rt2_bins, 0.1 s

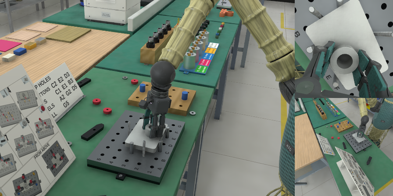R 659 -172 92, 12 1 -99, 30 -95 3, 49. Base. Camera 842 889 815, -13 -87 -48, -99 13 3

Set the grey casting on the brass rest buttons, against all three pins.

0 128 128 128 128 128 128 165 128 128 128
